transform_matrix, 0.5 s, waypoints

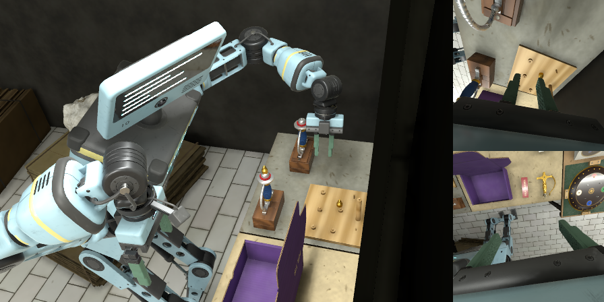R 288 -421 489, 0 0 -100, 0 -100 0, 110. L 537 252 154, -2 -32 -95, 100 2 -3, 31. Base. Camera 634 -895 1187, -26 71 -65, 96 23 -13
right matrix: 1.000 0.001 0.001 0.288 0.001 -1.000 0.000 -0.421 0.001 0.000 -1.000 0.489; gripper: 0.110
left matrix: -0.028 0.999 -0.018 0.537 0.946 0.021 -0.325 0.252 -0.324 -0.026 -0.946 0.154; gripper: 0.031
base: 0.000 0.000 0.000

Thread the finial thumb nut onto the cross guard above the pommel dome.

right matrix: 1.000 0.001 0.001 0.289 0.001 -1.000 0.000 -0.422 0.001 0.000 -1.000 0.489
left matrix: -0.305 0.952 -0.007 0.594 0.953 0.305 -0.002 0.162 0.001 -0.008 -1.000 0.075
